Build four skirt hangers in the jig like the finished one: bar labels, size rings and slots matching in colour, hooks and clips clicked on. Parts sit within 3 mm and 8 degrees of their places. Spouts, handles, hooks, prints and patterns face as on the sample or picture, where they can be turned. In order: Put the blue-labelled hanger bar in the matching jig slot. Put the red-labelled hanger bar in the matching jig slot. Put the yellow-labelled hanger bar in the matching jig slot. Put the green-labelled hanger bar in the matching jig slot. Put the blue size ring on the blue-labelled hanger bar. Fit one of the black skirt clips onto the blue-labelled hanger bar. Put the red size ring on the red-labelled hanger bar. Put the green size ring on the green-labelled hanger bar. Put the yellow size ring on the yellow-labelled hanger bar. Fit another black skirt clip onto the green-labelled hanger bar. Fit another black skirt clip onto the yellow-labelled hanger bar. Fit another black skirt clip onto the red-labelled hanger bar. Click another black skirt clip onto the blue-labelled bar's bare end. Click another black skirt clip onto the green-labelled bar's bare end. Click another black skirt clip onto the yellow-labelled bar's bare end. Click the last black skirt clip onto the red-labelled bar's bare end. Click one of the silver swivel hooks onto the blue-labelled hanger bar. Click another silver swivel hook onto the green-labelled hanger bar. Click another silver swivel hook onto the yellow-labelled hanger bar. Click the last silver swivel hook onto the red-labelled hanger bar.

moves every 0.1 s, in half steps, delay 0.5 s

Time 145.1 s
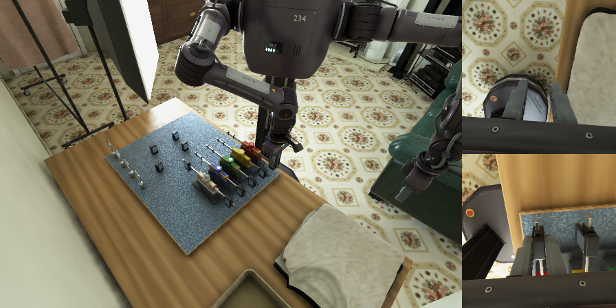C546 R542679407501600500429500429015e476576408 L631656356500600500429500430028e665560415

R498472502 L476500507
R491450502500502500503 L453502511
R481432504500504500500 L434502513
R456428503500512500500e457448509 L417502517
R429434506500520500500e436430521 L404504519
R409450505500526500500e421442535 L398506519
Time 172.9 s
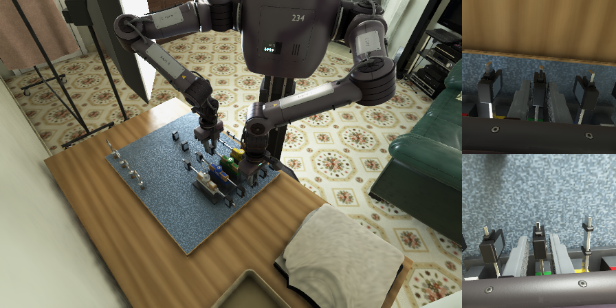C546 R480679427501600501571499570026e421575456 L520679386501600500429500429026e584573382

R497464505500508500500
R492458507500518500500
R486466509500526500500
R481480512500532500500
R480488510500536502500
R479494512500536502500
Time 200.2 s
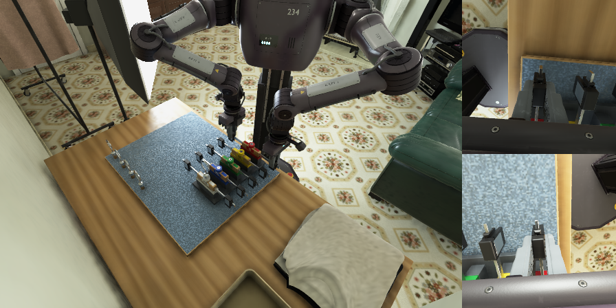C546 R501679447499600500571500571014e436577443 L542679407500600500429500429014e604573393

hold
R500528500
R500526500 L502528502
R500518500 L502518502
R500508500 L502508502
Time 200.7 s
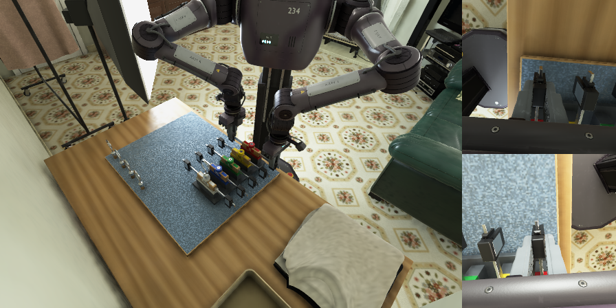C546 R501679448499600499571501570014e436576442 L542679407500600500429499429014e604574393

R500498500 L502500502
R500492500 L501492504
R502490502 L501490504
hold
hold
hold
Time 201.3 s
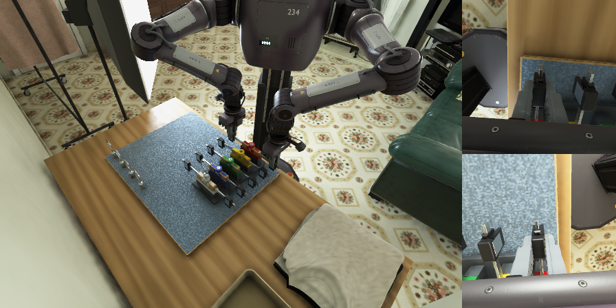C546 R501679447500600501571500570014e436576443 L542679407500600501429501429014e604574393

L502500502
hold
R502504500 L502504502
R502508500500500500512 L502508502500500500512
R502506502
R502502502
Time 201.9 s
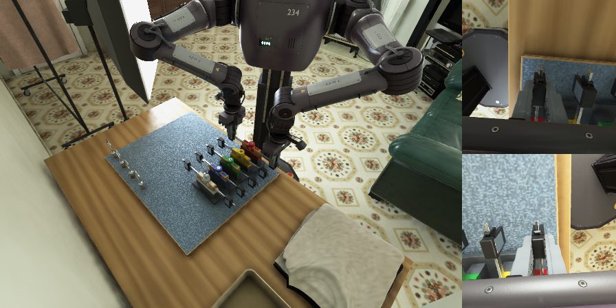C546 R501678448500600500571500571014e436576442 L542678407500600500429500429014e605573393

hold
hold
hold
R502498502 L502498500
R502488502 L502490500
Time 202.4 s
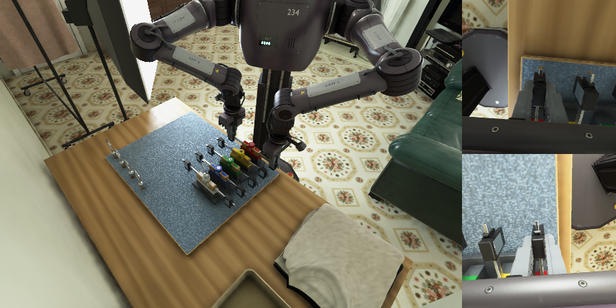C546 R501679447500600500571500571019e436576443 L542679407500600500429500429016e605574393

R500474502500500500496 L502476500e502482498
R494452501 L511454498500500500503e513466499
R484434499 L524438493
R460426496e457440550 L549436482
R435430490 L574444471
R417444489 L587458463
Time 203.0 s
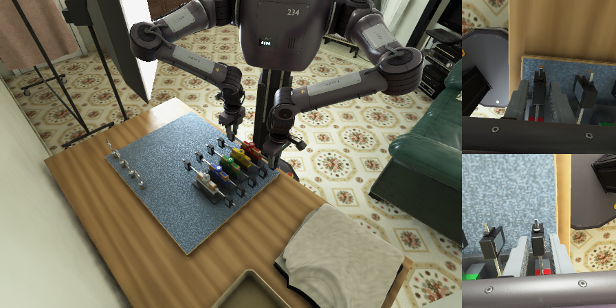C546 R501676448500600500571500571026e435575443 L542677407500600500429500429026e605572393

R404460488 L592468460
R399472487 L594476461
R397480484 L596482461
R397488486 L597486459e574490548
R397492486 L597488459e567492551
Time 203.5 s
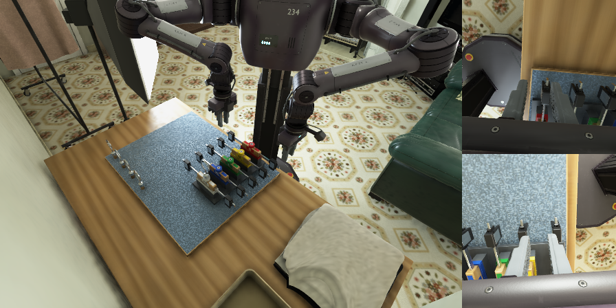C546 R487658445500600500571500571022e422561462 L557661400500600500429500429029e624561397

R395496484 L597490457e559500551
R395500484 L599494457e551504550
R395502486 L599496457498502500500
R395506486 L597496459
R395508486 L597498459
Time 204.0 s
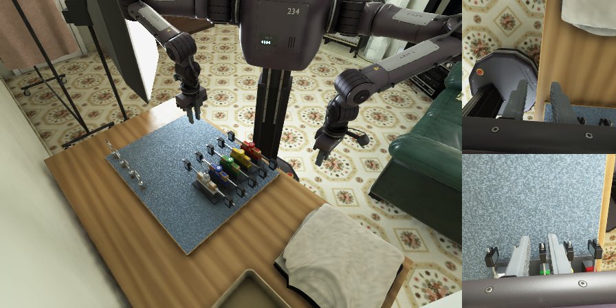C546 R458653441500600500571500570022e415564496 L584656389500600501429500429029e648558411

R397510484 L595500459
R397512484 L585500465
R397514484 L572500470
R397516486 L551500480
R397516484 L531500490
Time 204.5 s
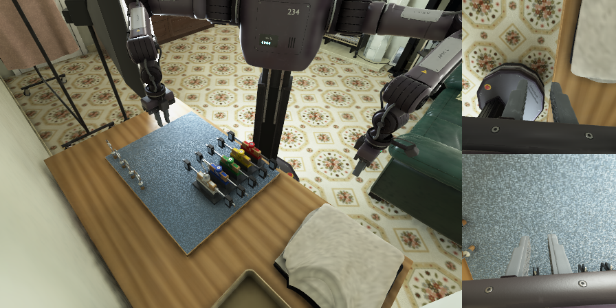C546 R429654436500600500571499570022e416567506 L611655377499600500429500430029e661560425

R397520486e497486446 L513500495e498500500
R399522487 Le492490490
R409520487
R426522491
R452518494
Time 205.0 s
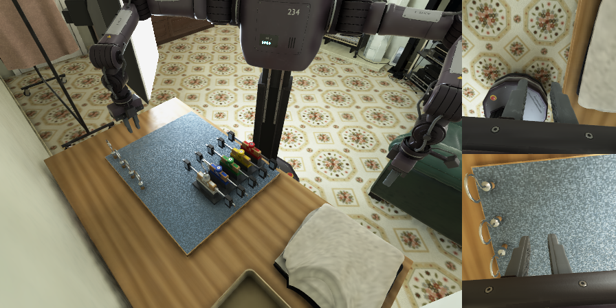C546 R399659432500600500571499571022e415566499 L628655369500600500429500430029e664562429

R476514499
R492508500
hold
hold
hold
